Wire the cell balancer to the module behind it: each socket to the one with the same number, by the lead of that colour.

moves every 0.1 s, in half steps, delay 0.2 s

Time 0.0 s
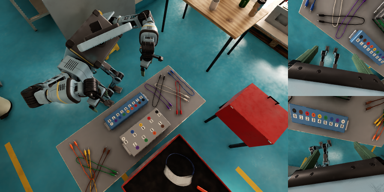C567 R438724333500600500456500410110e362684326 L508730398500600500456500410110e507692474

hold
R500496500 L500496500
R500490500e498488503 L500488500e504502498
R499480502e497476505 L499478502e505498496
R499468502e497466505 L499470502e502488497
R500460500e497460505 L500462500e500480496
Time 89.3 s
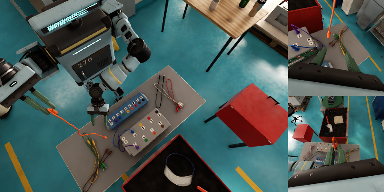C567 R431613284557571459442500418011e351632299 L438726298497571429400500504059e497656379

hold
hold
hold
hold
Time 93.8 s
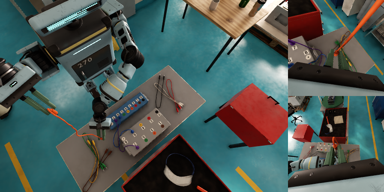C567 R431613284557571459442500418011e351632299 L441730278497571429400500504012e488664374

R506516499502498501500 L520500504500496500500
R514534499503498505500e498508496 L546498507500492500500
R521554497506498508500 L575496510500488500500
R525566498507498511500 L592496514500484500500
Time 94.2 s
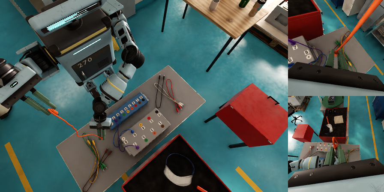C567 R432614284557571460443500418011e351632299 L443730279498571429400500503011e489664374

R528576497508498512500 L601496516500482500500
R530580499510498513500 L601498516500482500500
R530582499510498513500 L602498514500484500500
R529584496510496513500e516526487 L604496516500484500500
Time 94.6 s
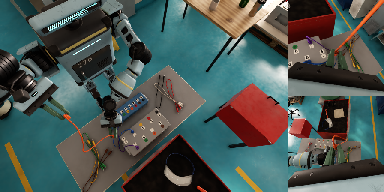C567 R436625284553576463444500417011e352637297 L459730281504571429400500494011e500662379

R531584497510496513500e516522490 L603494517500482500500
R530584499509498515500 L600496517500482500500
R530584499509498515500 L601496516500482500500
R529584496510496513500 L604498516500482500500
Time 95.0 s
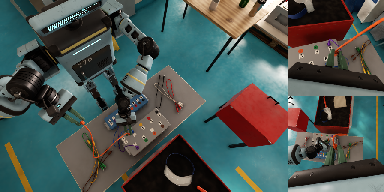C567 R444646283545585471446500416011e356642294 L484729285514571431402500479011e510660386

R529582496508498512500 L603496517501482498500e527492527
R529582496507498514500 L598498516501484498500e524494525
R528580497507498514500 L585514513500486500500e519510518
R528580497508498512500 L571536512500488500500e517524511
